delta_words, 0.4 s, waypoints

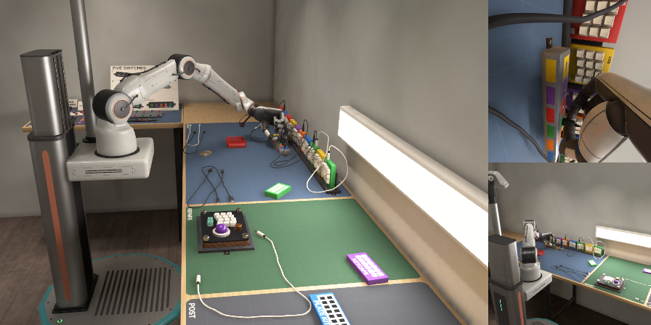R 180 617 1969, 30 53 -79, 94 -3 34, 2, tips 23 50 155, 27 82 156, 9 64 88, -15 62 79, -32 60 71. Base. Camera 659, 0 35 94, 100 -1 0

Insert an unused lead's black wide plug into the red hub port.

R left 23 up 22 away 34 tipaway 0 open 1t501499500i499502500m500497510r501497507l500497505 B500500500
